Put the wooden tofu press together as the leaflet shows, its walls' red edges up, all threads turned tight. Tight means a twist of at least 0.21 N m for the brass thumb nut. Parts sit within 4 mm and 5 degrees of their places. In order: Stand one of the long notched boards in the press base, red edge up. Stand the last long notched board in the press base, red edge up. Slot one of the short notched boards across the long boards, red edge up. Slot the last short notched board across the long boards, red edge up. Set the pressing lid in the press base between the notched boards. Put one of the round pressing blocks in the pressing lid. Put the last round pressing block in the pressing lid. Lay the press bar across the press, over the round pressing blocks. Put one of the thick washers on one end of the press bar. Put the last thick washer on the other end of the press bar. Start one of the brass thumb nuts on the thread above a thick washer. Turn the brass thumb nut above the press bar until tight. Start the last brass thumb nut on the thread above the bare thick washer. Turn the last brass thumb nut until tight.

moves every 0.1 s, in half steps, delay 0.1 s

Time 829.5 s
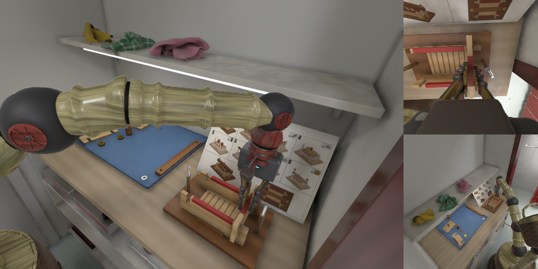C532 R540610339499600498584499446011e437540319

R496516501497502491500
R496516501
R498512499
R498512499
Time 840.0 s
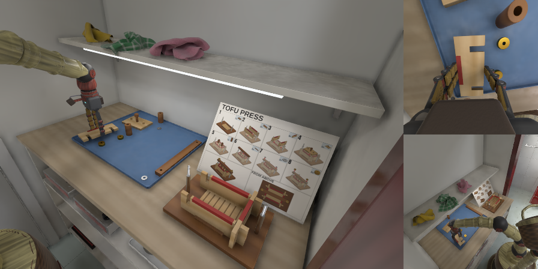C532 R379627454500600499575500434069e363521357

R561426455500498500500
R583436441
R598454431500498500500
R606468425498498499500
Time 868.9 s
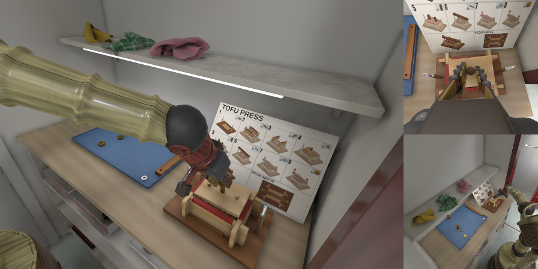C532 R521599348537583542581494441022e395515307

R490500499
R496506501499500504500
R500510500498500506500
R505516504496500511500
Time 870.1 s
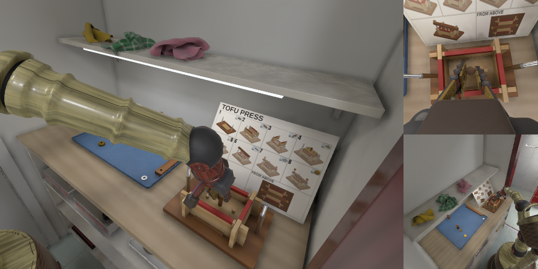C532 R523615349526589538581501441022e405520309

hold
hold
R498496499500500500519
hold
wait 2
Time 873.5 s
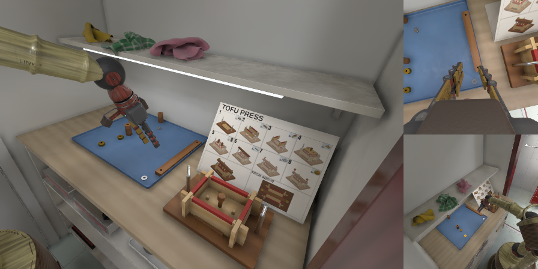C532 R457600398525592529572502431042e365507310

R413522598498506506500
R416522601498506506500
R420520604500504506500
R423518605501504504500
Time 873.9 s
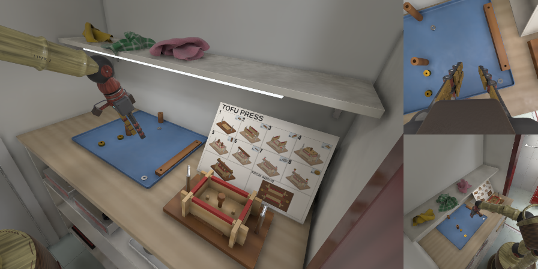C532 R439605419524594525569502427042e366508318

R425520606499506504500
R427520607499506504500
R430520610500504506500
R433518609500504506500
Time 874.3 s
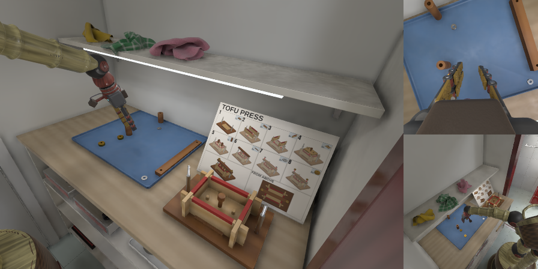C532 R424610442523595522565502424042e368511332

R442518595499504504500
R456520570499504504500
R476516541499502504500
R493510516499500504500
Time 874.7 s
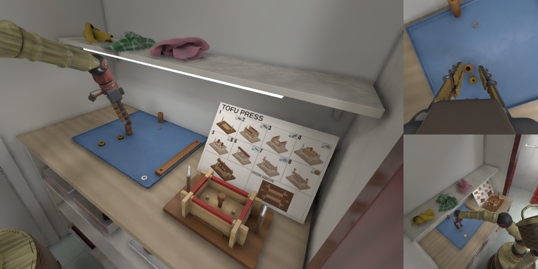C532 R413615461521596519563502422042e369517349

R499504502499500504500
R501500496499500502500
hold
hold
hold
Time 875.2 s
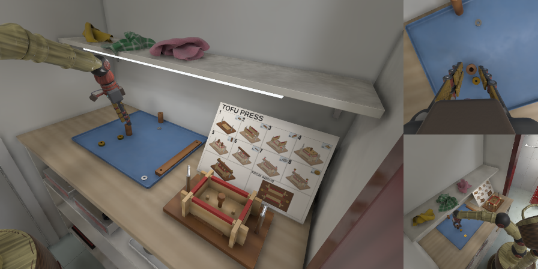C532 R412616462520596518563502422042e370519352

hold
R503498497
R504498495
hold
hold
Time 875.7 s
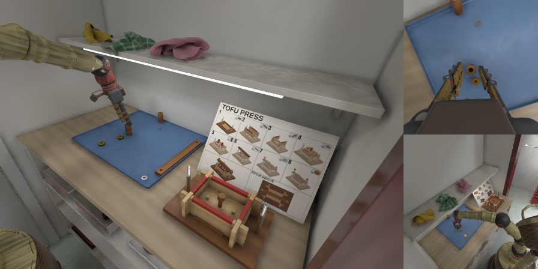C532 R413616462520596518563502422042e370519352

R501496496
hold
R501500498499500502500
R499510497495500503500
R499522497492500504500
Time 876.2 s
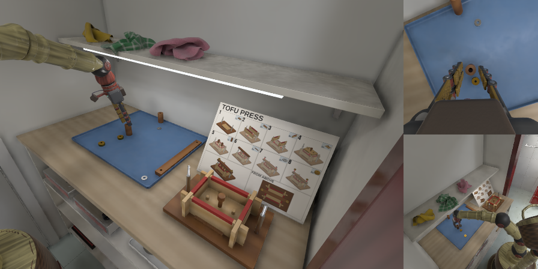C532 R413617462519597517563501422042e370519353

R501530498492500504500
R501530498494502504500
R501516498
hold
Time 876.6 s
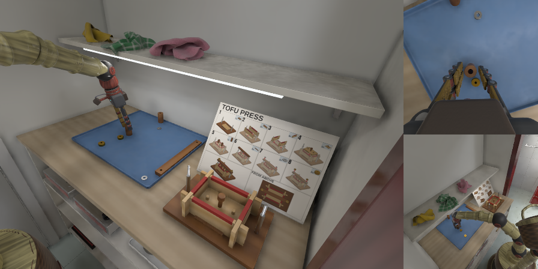C532 R413624462516598512562500422042e372522357

hold
hold
R501498498500498500460
R501498498500498500460
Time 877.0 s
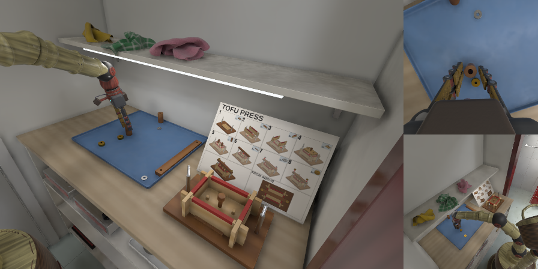C532 R413624462516598512562500422042e372522357

R501496496500500500460
R499496496
hold
hold
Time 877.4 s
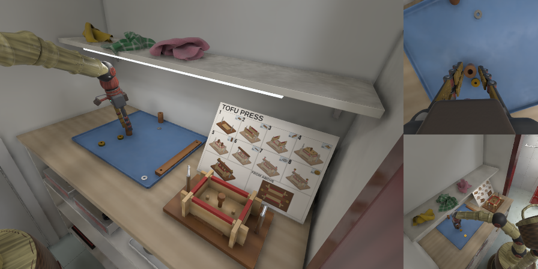C532 R413624462516598512562500422038e372522357

R501496498500500500465
hold
hold
hold
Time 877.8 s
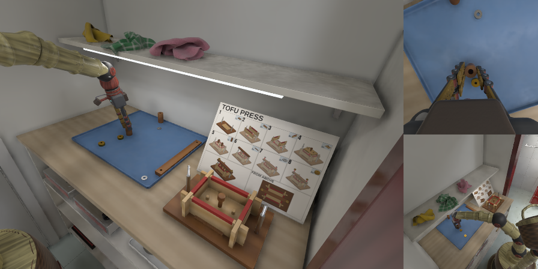C532 R413624462516598512562499422030e372522358

hold
hold
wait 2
R499490496503500499500
R499484496505500497500
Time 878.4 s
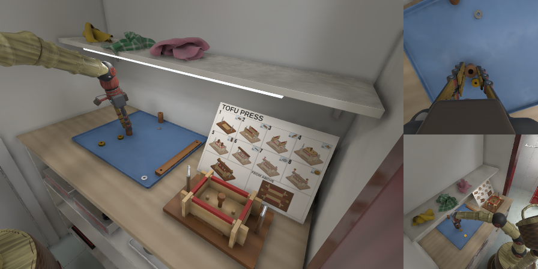C532 R413624462516598512562499422030e372522357

R499476496508500496500
R499472496508500494500
R502468492508500494500
R510468482508504496500
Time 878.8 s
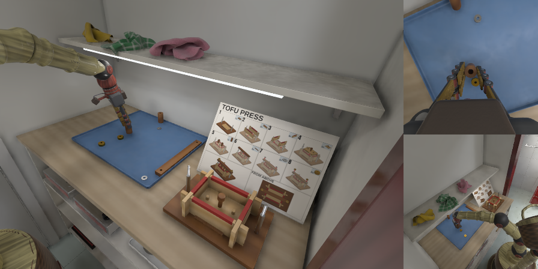C532 R413620462519597517563501422030e370520354

R536464461506512500500
R561462436504520501500
R580462417501526504500
R587462408501530504500
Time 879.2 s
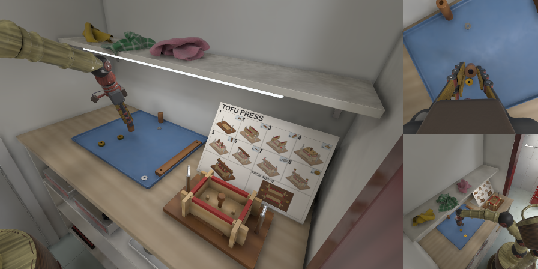C532 R420614454521596519556504417030e370516346

R589462407499530504500
R588460405496530505500
R590460405496530505500
R590462405496532505500
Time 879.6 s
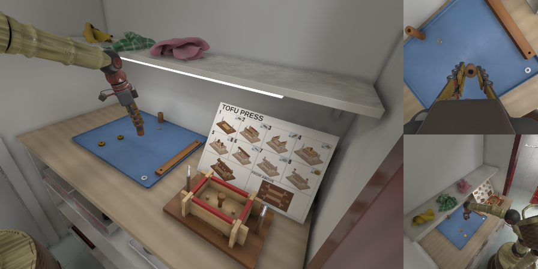C532 R438606435521597515537506407030e373512336

R591462403497532503500
R592460406495532503500
R592460406495532503500
R592462406495532503500
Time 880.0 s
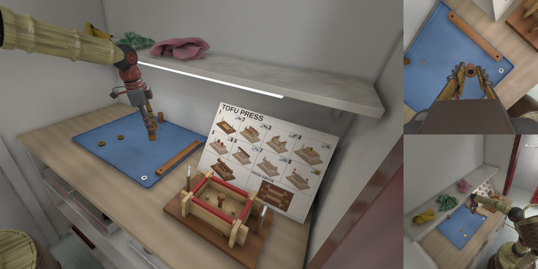C532 R457598415520598509515506401030e377510329

R590462405497530501500
R590460405497530501500
R591462403496532501500
R592464406496532499500
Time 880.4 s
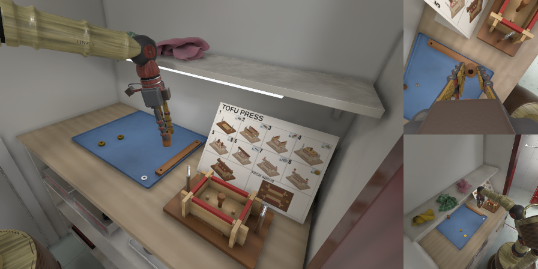C532 R476591396519598503493504400030e383510326

R592470406494532498500
R592478404494532498500
R592490406496532499500
R589508407496530499500
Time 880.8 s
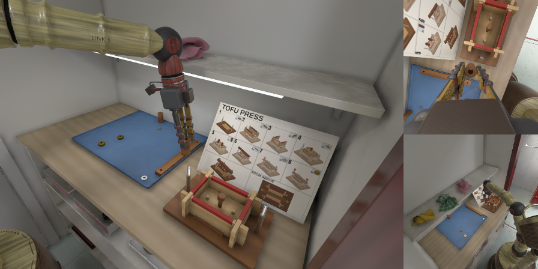C532 R497585373518598495467501406030e395513324

R580536417496526499500
R567560429495524496500
R547564452495518496500
R526550471497510497500
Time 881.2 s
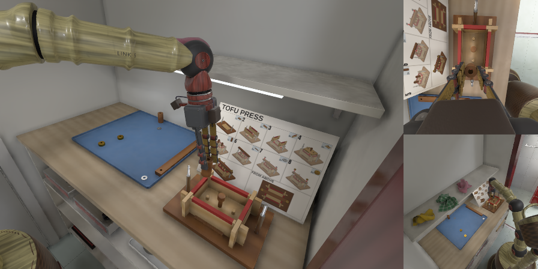C532 R512592358517598490452500413030e403516323

R510528489
R499514496
R497502501500500500500
hold
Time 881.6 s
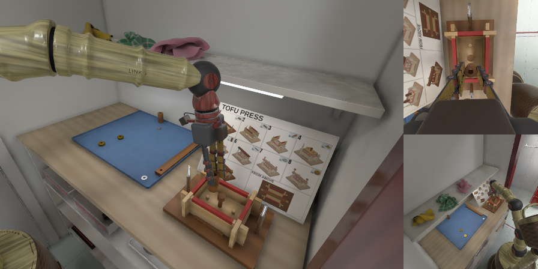C532 R516600354518598488448499415030e406518323

hold
hold
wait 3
R496496501
R493496502
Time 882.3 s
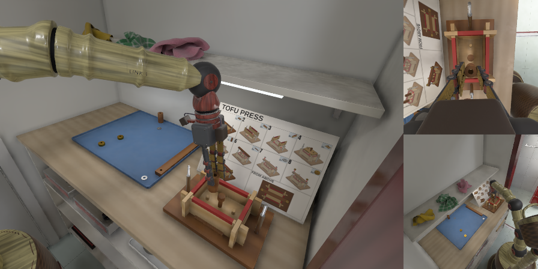C532 R516600355517598488448499415030e407519323

R493496502
hold
hold
hold
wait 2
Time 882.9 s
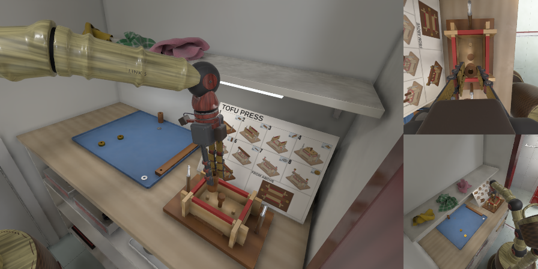C532 R515600355517598488448499415030e406518323

R489518503
R483538507
R483542507
R488530504502500501500
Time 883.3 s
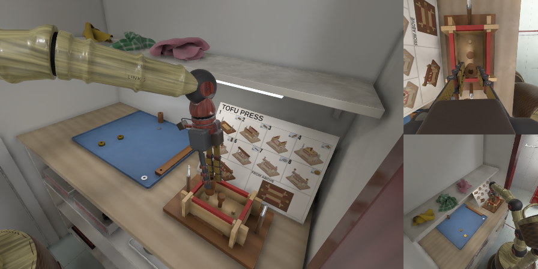C532 R514606356517598488448499415030e406519324

R491520501
R496510501
R497504501
R497506501
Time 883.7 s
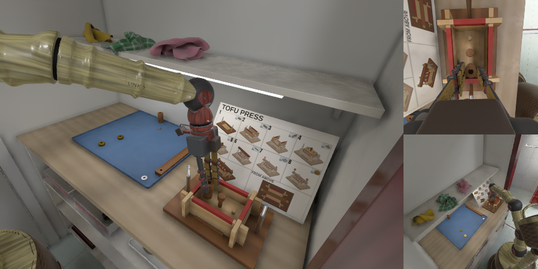C532 R513610356517598489448499415030e406519324

R496508499
R496508499
hold
hold
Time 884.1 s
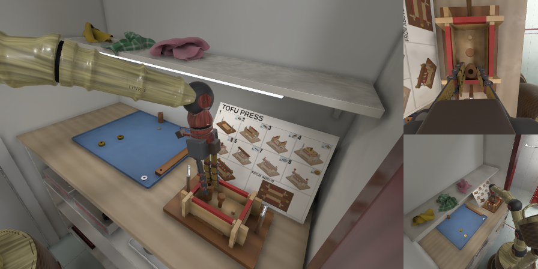C532 R513612356517598489448499415030e406520324

hold
R498504499
R498510499
R498510499
hold
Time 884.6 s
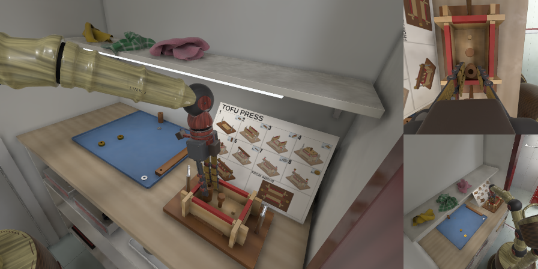C532 R513614356517598489448499415030e407520324

hold
R497498501501500498511
hold
hold
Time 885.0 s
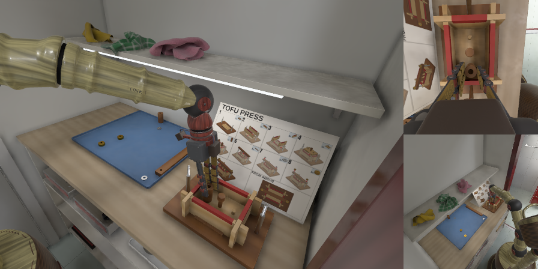C532 R513614356517598489447499415030e407520324

R498498499
hold
R496494499
hold
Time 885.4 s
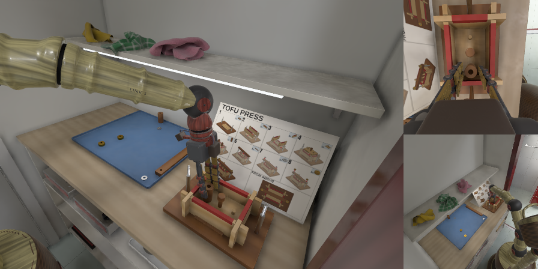C532 R513615356517598489448500415041e406520324

hold
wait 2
R498488499
R498478499
R496462499
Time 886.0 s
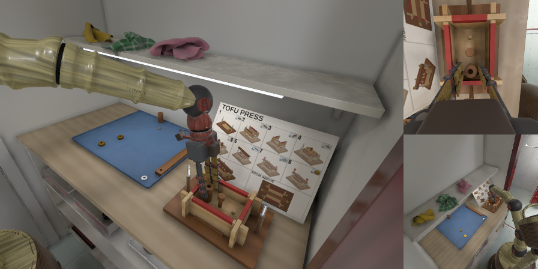C532 R513614356517598489448500415041e406520324

R496448499
R496446501
R497456501
R498472499
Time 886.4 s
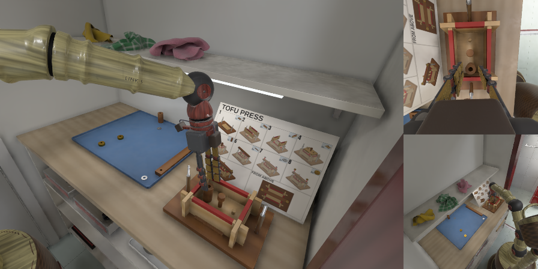C532 R513605356518598489447500415041e405518323

R496486499
hold
hold
hold
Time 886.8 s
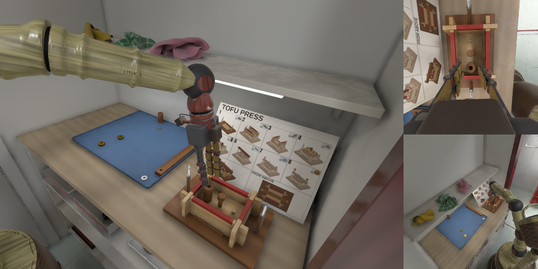C532 R513602356518598489447500415041e404518323

B497497500
B489489500
B479479500
B472472500
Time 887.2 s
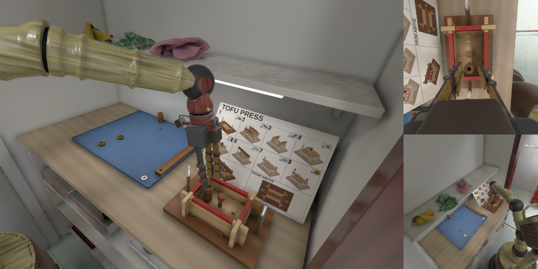C532 R512602351518598488447499415041e404517317

R501496492 B470470500
B474474500
B483483500
hold
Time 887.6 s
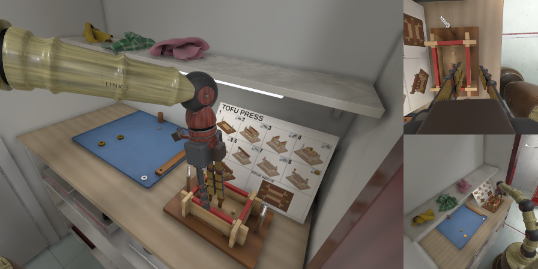C532 R513601335518598489447500415041e405517304

hold
hold
hold
hold
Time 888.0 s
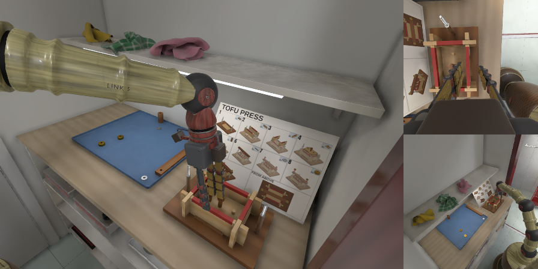C532 R513602336518598489448499415041e405518302

hold
hold
hold
R486490523503492499500
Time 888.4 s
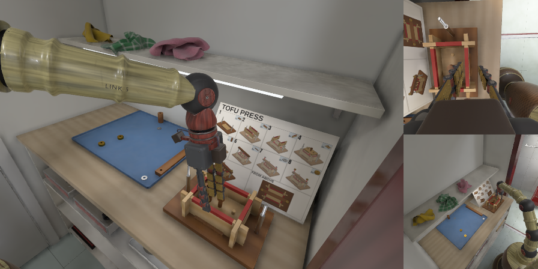C532 R513602335518598489447500415041e405518302

R476482549506484500500
R460470584509472499500
R452466608511464497500
R446468621512460496500
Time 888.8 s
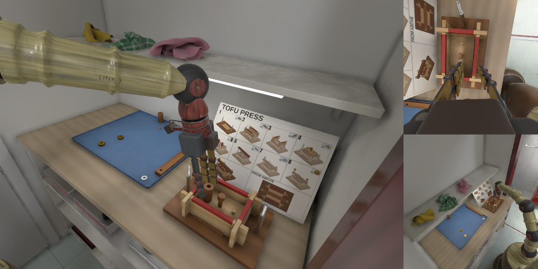C532 R508598348519598496461504408041e402516303

R445476623512458496500
R446486626512458496500
R446494626515458494500
R446506626513458492500
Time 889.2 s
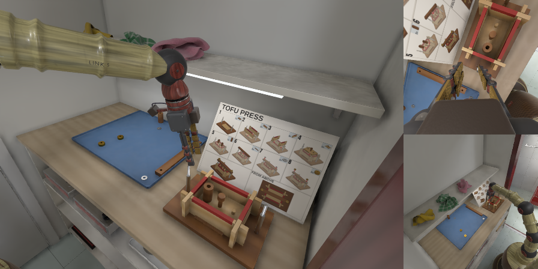C532 R497595374522597510490512401041e396515308

R444512625514458490500
R444516625513460487500
R447516624513460485500
R447516624513460485500
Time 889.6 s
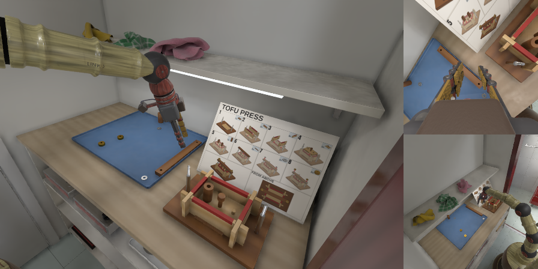C532 R485598404525593526524520405041e392516315

R447518624514460483500
R447518624513460481500
R447518624513462481500
R447516624513462481500
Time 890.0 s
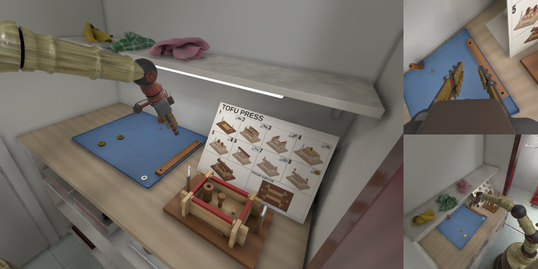C532 R475602428527588539549522416041e390518321

R449518624511464478500
R449516622509464478500
R448518622507464479500
R449516624505464478500
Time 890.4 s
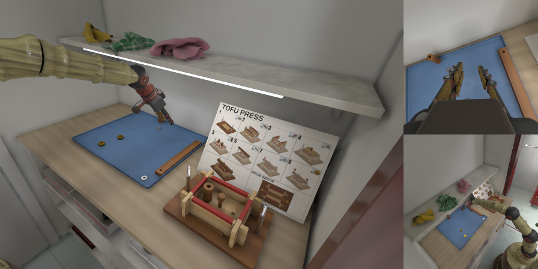C532 R464606454527582551572517433041e389523331

R449516624505466478500
R449516622502466482500
R452514621499466483500
R456514616494468485500
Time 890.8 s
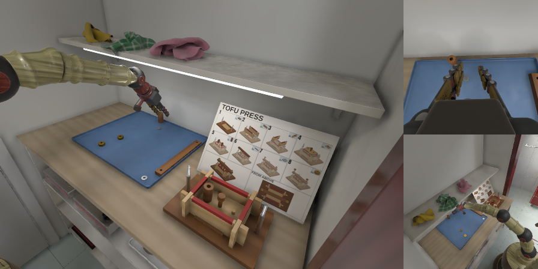C532 R454610481525578558588506453041e389533346

R459518605491470489500
R474518574485478499500
R490518537480488508500
R499508510481494513500
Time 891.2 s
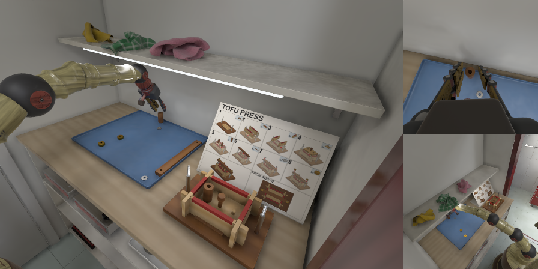C532 R447615500518583553595499470041e392549364

R502502501484496511500
R501500498487498508500
R499502496
R498502493
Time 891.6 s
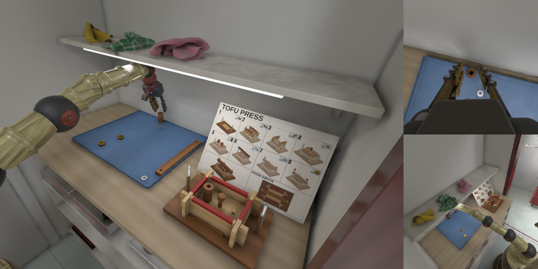C532 R447616502510590543596503472041e397567375

hold
hold
hold
hold
